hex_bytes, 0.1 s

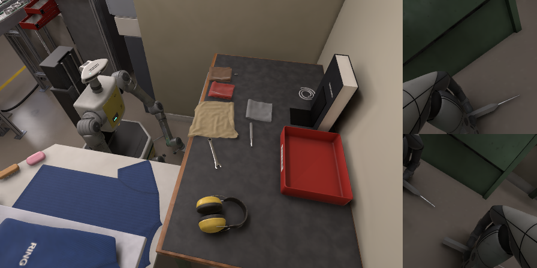R -252 1791 969, 1 100 3, 93 0 -36, 0, tips 17 37 122, 20 60 123, 7 48 69, -11 46 62. L -127 1800 1143, 0 100 -2, -98 0 19, 0, tips 18 -39 122, 19 -61 124, 7 -48 69, -11 -47 60. Base. Camera 1820, -1 78 62, 100 1 0

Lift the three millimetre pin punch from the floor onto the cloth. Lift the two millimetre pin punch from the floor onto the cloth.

8008017F7800800800FFF8008008008008008008008008008008008008017FF7F8800800800FFF800800800800800800800800800800800800800800800
